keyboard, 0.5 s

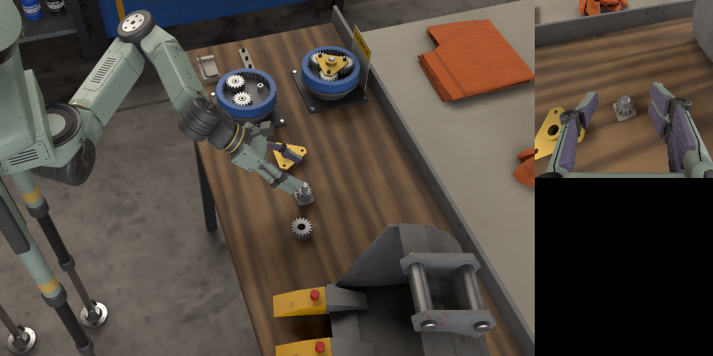R 55 1083 869, 80 60 -7, -9 -1 -100, 68. Base. Camera 1181, 0 79 62, 100 0 0

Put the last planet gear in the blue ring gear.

> d2 f21 s86
